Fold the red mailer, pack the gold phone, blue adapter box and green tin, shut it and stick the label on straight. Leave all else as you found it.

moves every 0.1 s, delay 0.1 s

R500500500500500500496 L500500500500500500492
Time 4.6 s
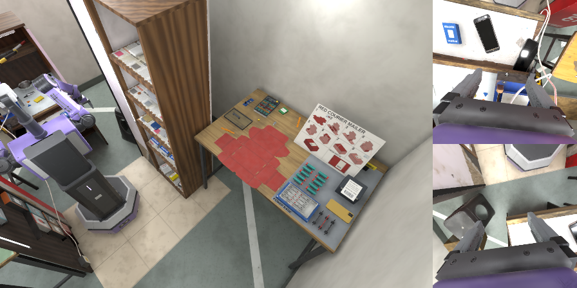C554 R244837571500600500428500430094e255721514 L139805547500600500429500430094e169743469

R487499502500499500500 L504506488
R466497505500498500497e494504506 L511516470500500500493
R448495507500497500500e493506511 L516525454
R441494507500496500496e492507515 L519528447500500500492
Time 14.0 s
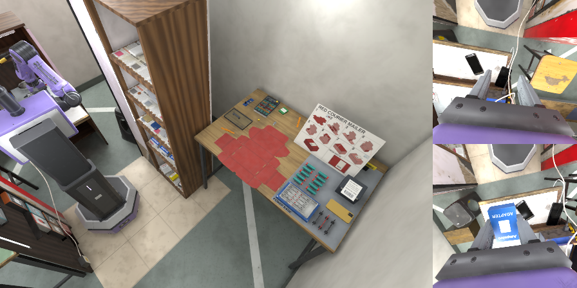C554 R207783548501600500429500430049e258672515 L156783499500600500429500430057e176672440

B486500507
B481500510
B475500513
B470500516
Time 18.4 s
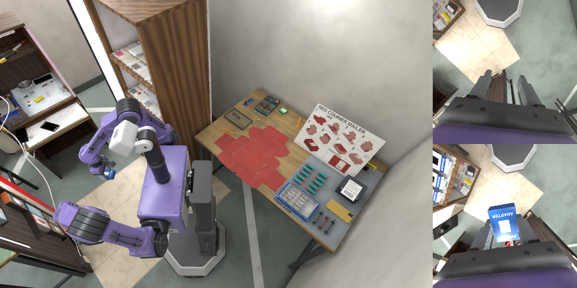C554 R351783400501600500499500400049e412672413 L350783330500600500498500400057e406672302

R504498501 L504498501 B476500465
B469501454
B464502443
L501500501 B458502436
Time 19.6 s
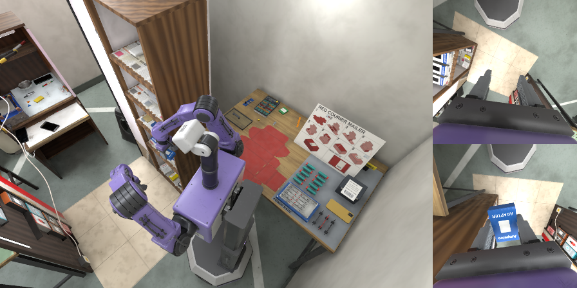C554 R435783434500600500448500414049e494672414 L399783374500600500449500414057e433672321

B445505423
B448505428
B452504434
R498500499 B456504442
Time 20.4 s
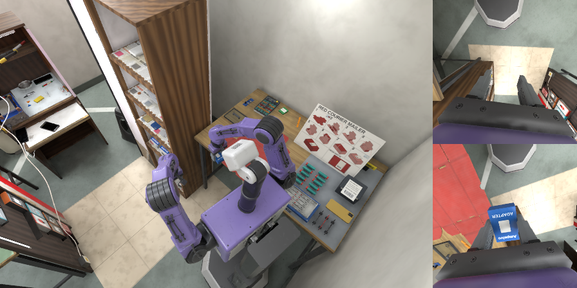C554 R506783427500600500418500443049e553672384 L449783387500600500418500443057e459672325

R498500501500499499500 B487502484
R497500500 L497501500 B494501492
B499501494
R498501501 B502501487
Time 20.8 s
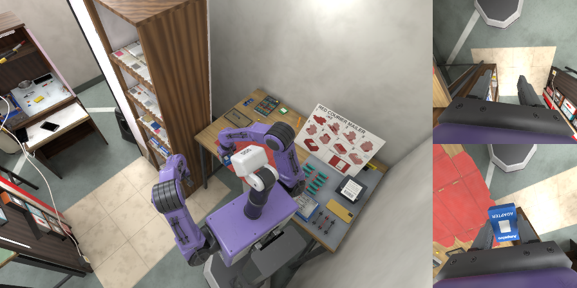C554 R513783424501600500416501445049e557672381 L454783386500600500416500446057e461672324

B502501474
B502501463
L503499501 B503501454
B504501447
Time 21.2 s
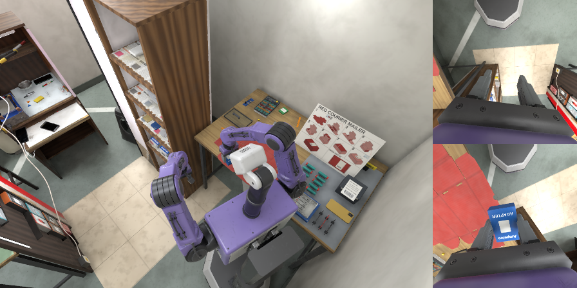C554 R520783427501600500412501452049e562672380 L458783393500600500412500452057e461672332

R501500500 B504501439
B504501433
B505501427
B505501423
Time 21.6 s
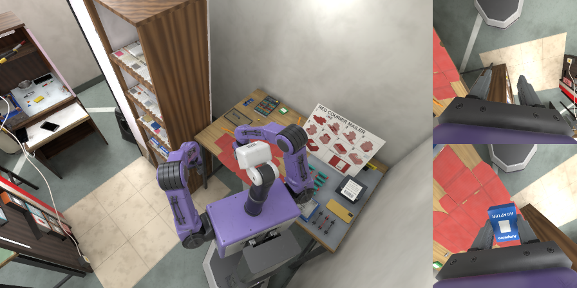C554 R537783430501600500406501466049e570672377 L470783406500600500406500466057e464672343

B506501418
L501500500 B506501416
B506501415
B506501416
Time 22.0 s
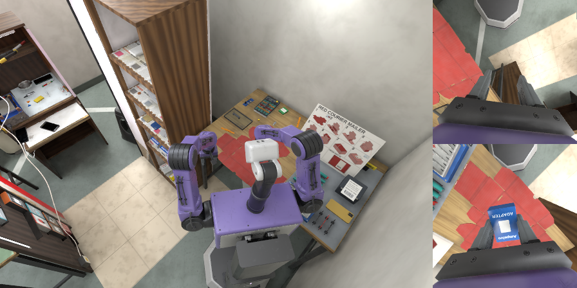C554 R565783429501600500400501491049e585672368 L495783423500600500400500492057e474672367

R501499499 B506501418
B506501421
B506501425
B506501431
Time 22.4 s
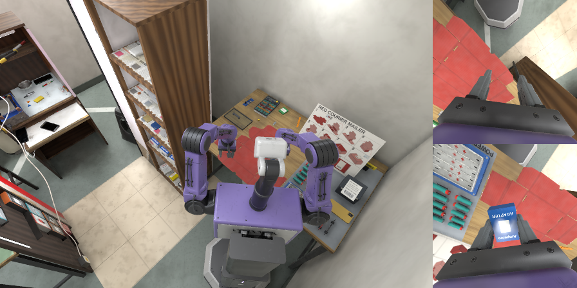C554 R590783421501600499401501514049e594672358 L520783432500600500401500515057e486672382

R499500500 B505501438
B504502447
B504502457
R499499500 L499499499 B503502467
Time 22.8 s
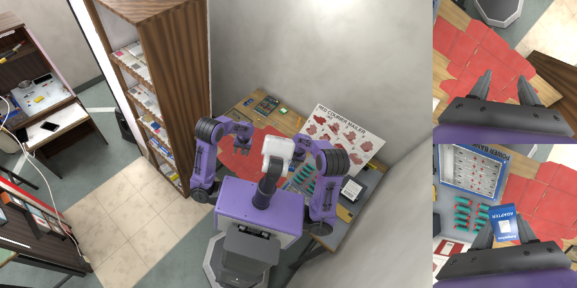C554 R606783413500600499405501531049e600672350 L539783435500600500405500532057e496672391

B503502477
L498500500 B502502488
R498500501
hold
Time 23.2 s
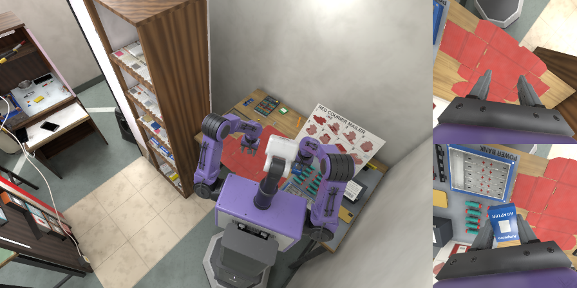C554 R611783409500600499407501537049e601672348 L546783435500600500407500537057e499672393

hold
hold
hold
hold
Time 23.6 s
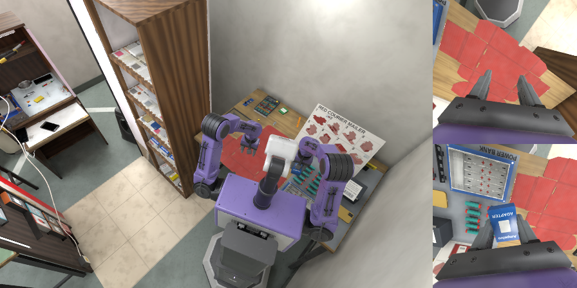C554 R611783409501600499407501537049e601672348 L545783435500600500407500537057e499672393

R511509516500504500500 L511508518503504498500 B500500500
R522519532500508500500 L522516536505507497500
R530527544500511500500 L531523550507510496500
R533529547500511500500 L534525554508510495500
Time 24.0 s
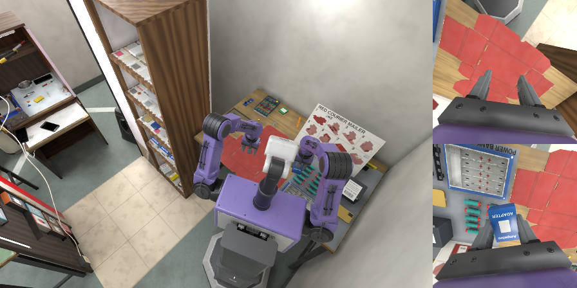C554 R614786414501600499409501541049e602675354 L548785440502600503409501541057e502675397

R533529547501511500500 L534524553508511495500
R531527545501511500500 L533522551509511494500
R530526543501511500500 L532521549509511494500
R531527544501511500500 L533522550509510494500
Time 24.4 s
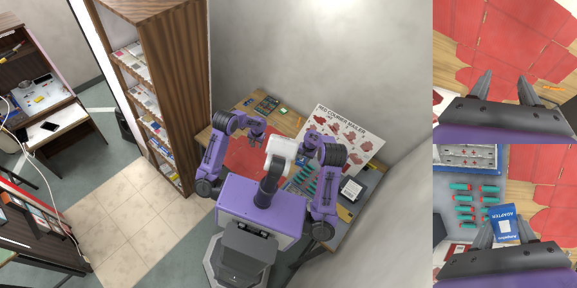C554 R627797433500600499416500554049e610690373 L562795462510599512416502554057e511688412

R532528546501511500500 L534523552509510495500
R532529546501512499500 L534523552509511495500
R529529542501511499500 L534523552509511495500
R525530536501509499500 L531523548508510495500
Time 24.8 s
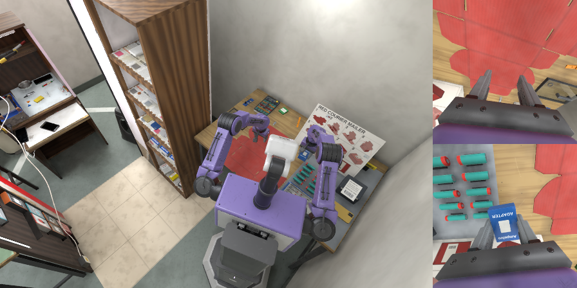C554 R637806447500600499423500564049e616704381 L573802478517597519422501563057e515699420

R516534523501506500500 L521527534506507496500
R508536511 L511531517
R502530503 L504523505
R500519500 L501511500
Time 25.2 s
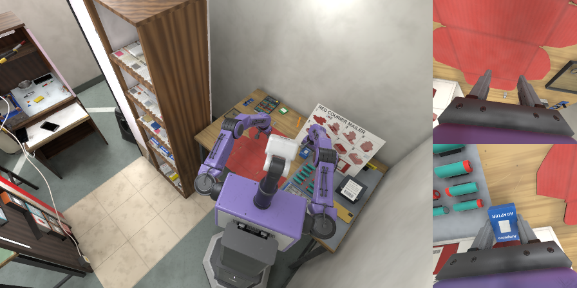C554 R644819457500600499429501571049e621723387 L581812491523594523429500570057e519716426

hold
R499503499501500500515
hold
hold
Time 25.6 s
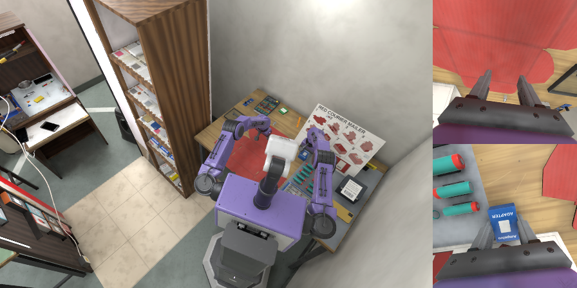C554 R643824456500600500429500571064e621726388 L581815491524594524429500570057e520718427

hold
R500498500
R500491500
R500483500
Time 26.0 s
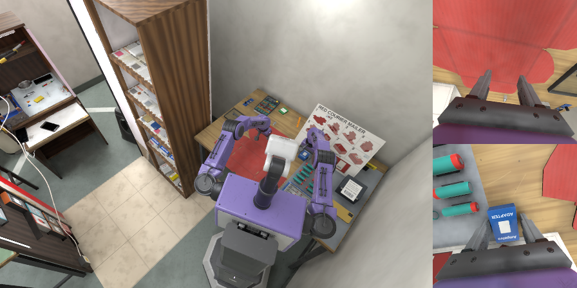C554 R643824457500600500429500571064e621726388 L582815491524594524429500570057e519718427

R500470500
R497462500500500500497
R485465502
R470475504500500501497
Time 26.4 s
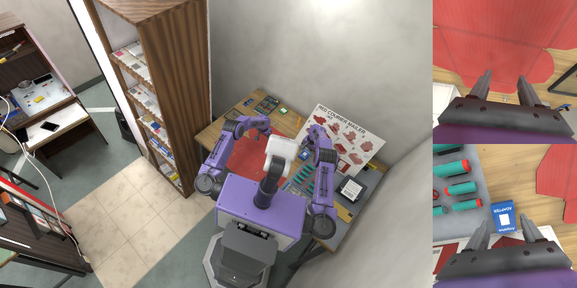C554 R643815457500600500429500571061e620719386 L582815491524594524429500570057e520718427

R456487506501500502500 L500500500
R448494507502500502497
R444497508502500502500e480491499
R446499507502500502497e487495500
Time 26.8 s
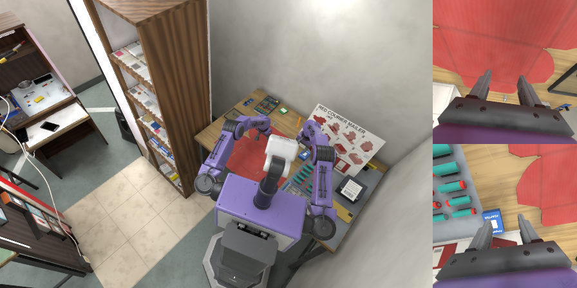C554 R627808459498600502429497571055e611712386 L582815491524594524429500570057e520718427

R461509505e495504502
R480519503501500501497e498511504
R494519502
R499512501
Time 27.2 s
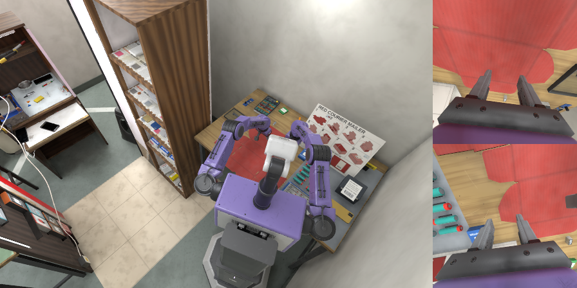C554 R614812461497600503429495571049e610715387 L582815491524594524429500570057e520718427

hold
hold
hold
R500499500500500500497
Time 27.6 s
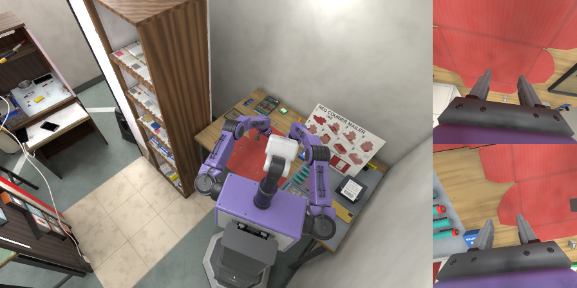C554 R614813461496600504429495571049e610715387 L582815491524594524429500570057e520718427

hold
hold
R500500500
hold
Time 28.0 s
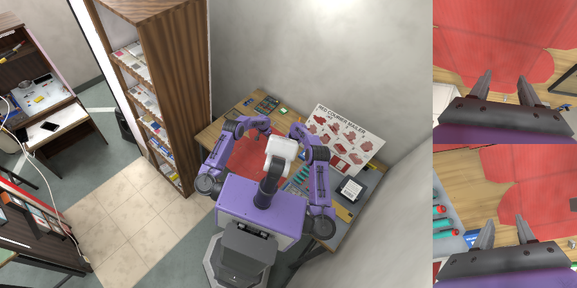C554 R614813461496600504429495571046e610715387 L582815491524594524429500570057e520718427

hold
R500508500 L500506500
R500516500 L500513501
R500522500 L500518501
R501522500 L501518501
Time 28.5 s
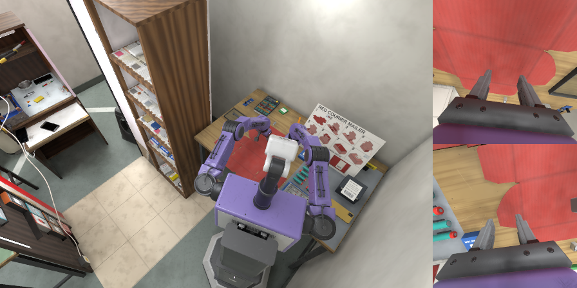C554 R614818461496600504429495571046e610719388 L582819491524594524429500570057e520721427

R501516500 L500515500
R500509500 L500512499500501500500
R499504500 L500509500
R499503500 L500509500
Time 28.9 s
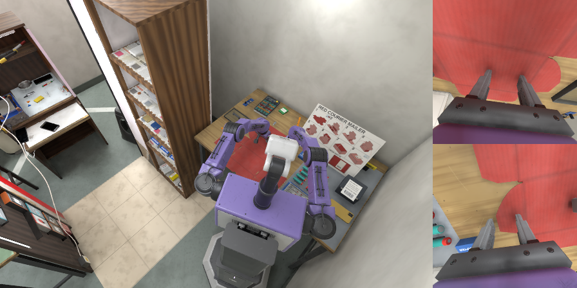C554 R614822461496600504429495571046e610722389 L582823491524594524429500571057e521724427

R500503500 L500507500
hold
hold
hold
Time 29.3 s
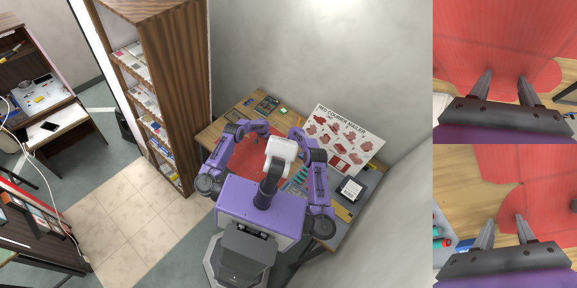C554 R614823461496600504429495571046e610723389 L582824491524594524429500571057e521725428

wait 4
R501501502
hold
hold
hold
R500505502 L500508500
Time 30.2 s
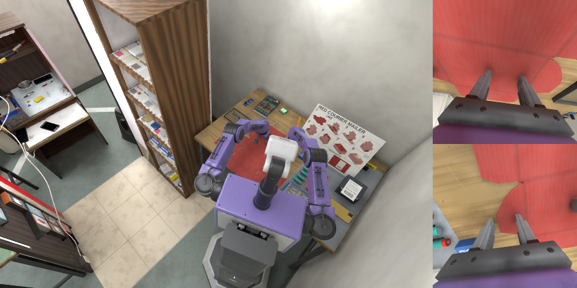C554 R614823461496600504429495571046e610723389 L582824491524594524429500571057e521725428

R500508502 L500509500
R498508504
R496504506
R494502508
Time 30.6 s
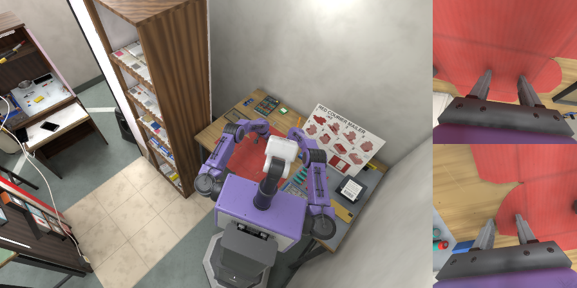C554 R614825462496600504429495571046e610725389 L582824491524594524429500571057e521725428

R494500507500500501500
R496495507504500505500e511493497
R496488507508500509500e521480493
R495480508513500513500
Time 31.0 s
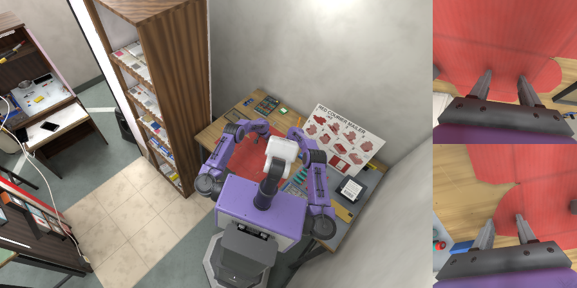C554 R613824462494600506430492570047e610726390 L582824492524594525429500571057e521725428

R493476508515500515500
R491475510516500517500
R490476511516500517500
R494479507514500515500
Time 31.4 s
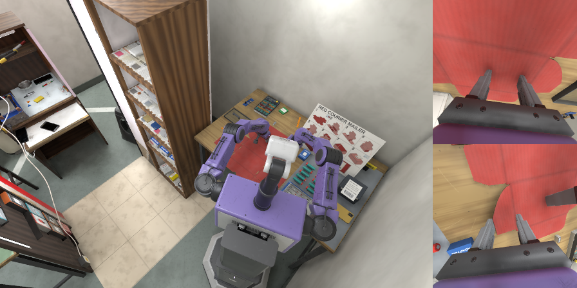C554 R612815464477595523433468567047e621715385 L582824492524594525429500571056e521725428

R501485500513500513500
R511500490511500512500
R518516484510500510500
R514527488506500507500
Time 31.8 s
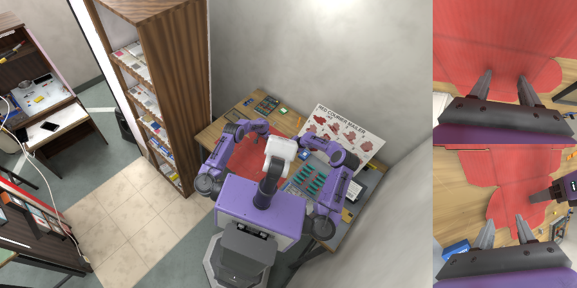C554 R613812463463585537439448560046e635712378 L582824492525594525429500571056e521725428

R506528496503500504500
R495518506504500506500 L500509499
R490507511508500508490
R490498512509501510500
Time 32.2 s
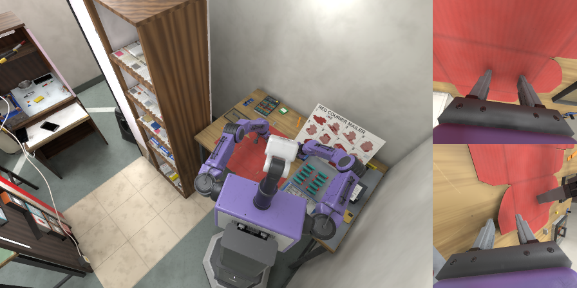C554 R614820461457580542443440556041e645720375 L582824492525594525429500571056e521725428

R493494510509501509500
R494495508
hold
R498500503
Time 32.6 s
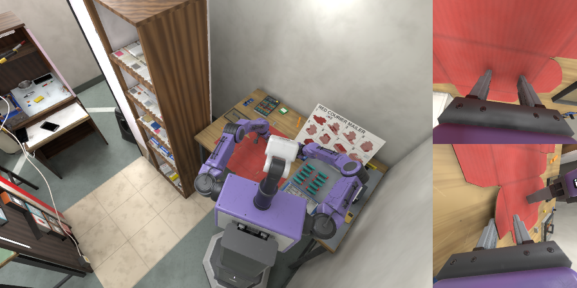C554 R612818464451571550450430550036e651727372 L582824492524594525429500571056e521725428

R500501502500500500482
hold
hold
hold
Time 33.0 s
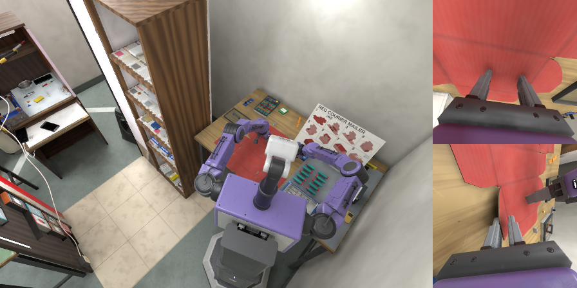C554 R611818464451571550450430550018e651727372 L582824492524594525429500571056e521725428

R500501502500500501482
hold
L500507499
L500499499
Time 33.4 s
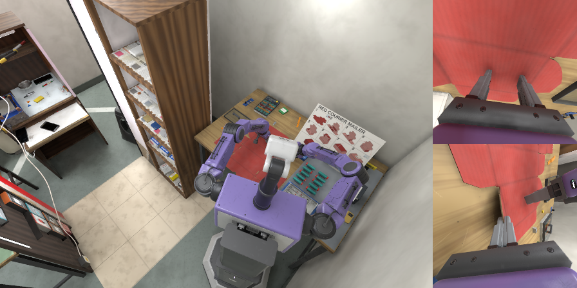C554 R611817464450570551450429550002e651727372 L582824492525594525429500571056e521725428

L498490497
L484484486498500502500
L467482475497500503500e479458497
L454489466496500504500
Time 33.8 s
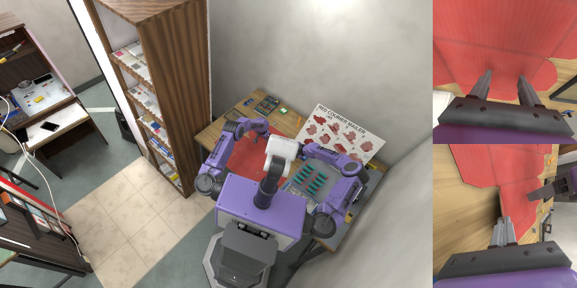C554 R611817465449570551451428549002e651728371 L579820489523594523429500571057e520721427

L451496463495500504500
L451502462495500504500
R500502500499500499500 L451504462495500505500
L452505463496500504500
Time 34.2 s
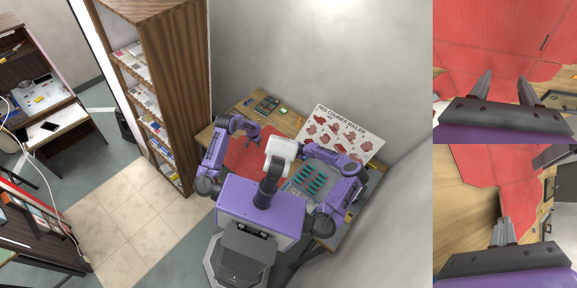C554 R611817465450570551450428549002e651728371 L561818476519596519429500571057e511706425

L454506466496500504500
L459509471
L466512476
L479513485
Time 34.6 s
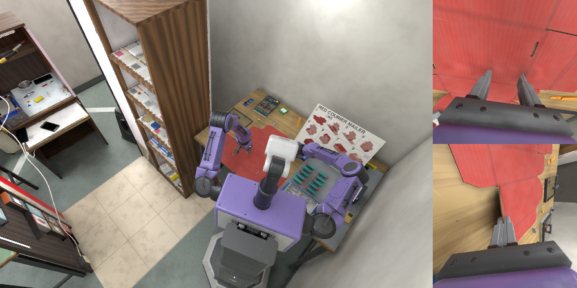C554 R611817465450570551450429549002e651728372 L545821464515598515429500571057e505698422

L490512493
L498511498
L500510500
L500509500
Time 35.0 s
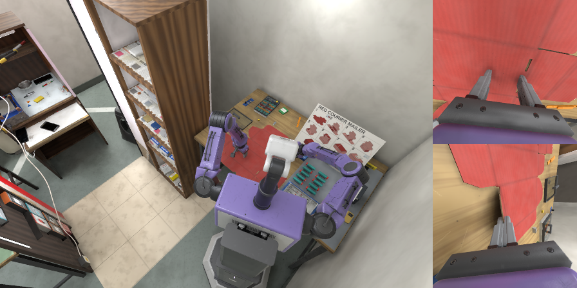C554 R611817465450570551450429549002e651728372 L541824461515598515429500571057e505698422

hold
hold
R498493498504500494500
R496484496510500489500
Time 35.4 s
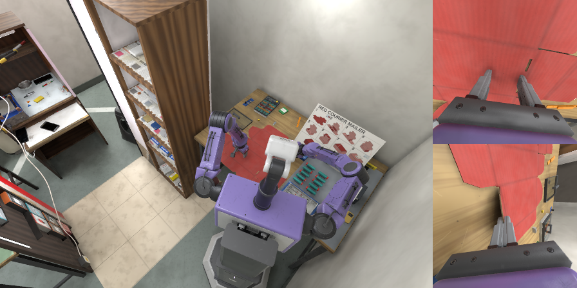C554 R611817464451570552449429548002e651727371 L541824461515598515429500571057e504698422

R494476494513500486500
R493474493513499487500
R492474493511499489500
R491475493510499490500
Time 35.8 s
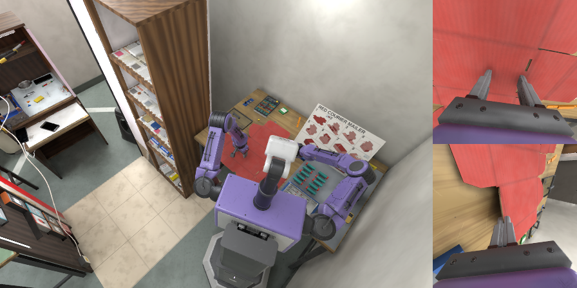C554 R609809462463568563438432538002e652719368 L541824461515598515430500571057e504698423

R489476492509499492500
R488476491508499492500
R487478489507499493500
R485479488507498493500
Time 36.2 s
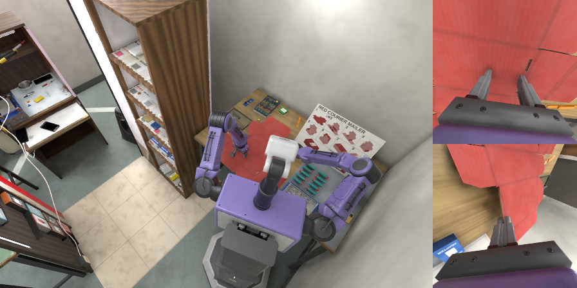C554 R606801458473564571429437530002e651710365 L541824461515598515430500571057e504698423

R484481486507498494500
R483483485507498494500
R481485484507498494500
R480487484506498494500
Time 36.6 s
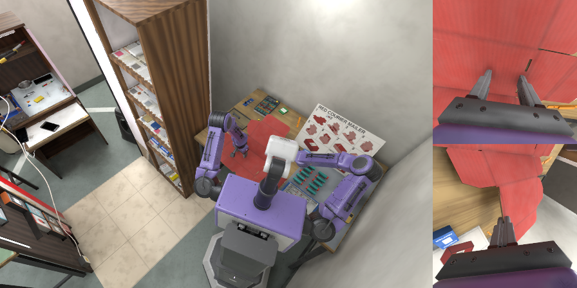C554 R600793452481558580421443522002e645700364 L541824461515598514430501572057e503698423

R479490483506498494500
R478492483506497495500
R477495482506497495500
R476497482506497494500
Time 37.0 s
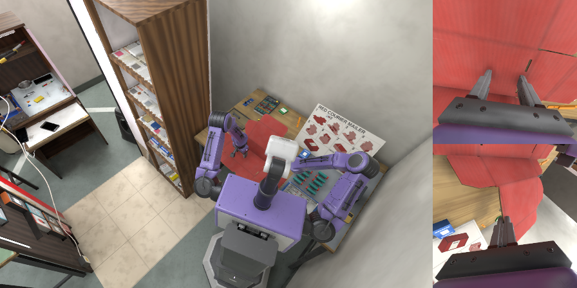C554 R595790447487551585416449518002e640696364 L541824461515598514430500572057e504698423

R476500481506497494500
R475502482506497494500
R475505482505497494500
R475508483505497493500
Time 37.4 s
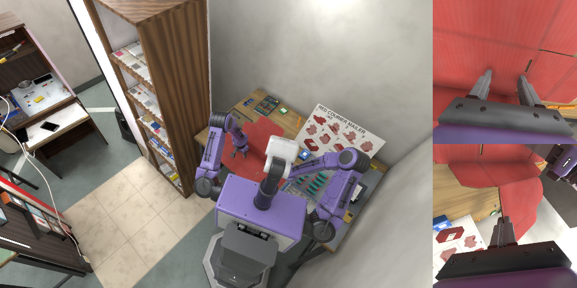C554 R588788439493541591410458512002e629693369 L541824461514598514430500572057e504698423

R475511483505497493500
R478513486505497494500
R488512496500497498500
R500508508494498503500
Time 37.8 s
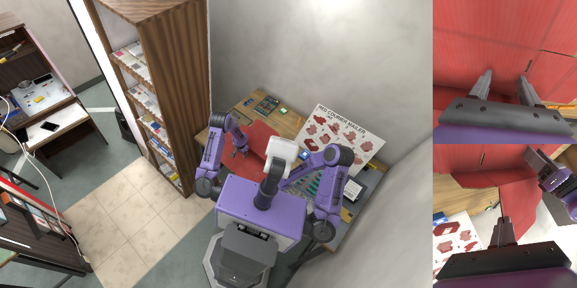C554 R582790433495534594407464508002e619694374 L541824461515598515430500572057e504698423

R511504520489498509500
R519502527486498512500
R522502530485499513500
R522504530485499513500
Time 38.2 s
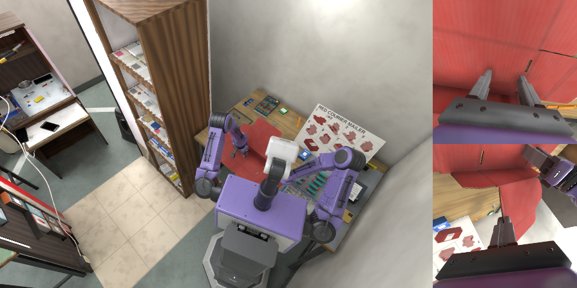C554 R588789439489544589412454512002e632694368 L541824461515598515430500571056e504698423

R520508529486499512500
R519510528487498511500
R518512526488498511500
R517512524489498511524
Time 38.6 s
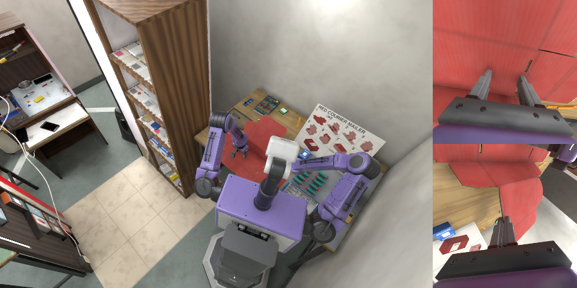C554 R595790447483554583418446519002e641696364 L541824461515598515429500571056e504698423

R511509517492498508500
R506504509
R503499501
R503496496
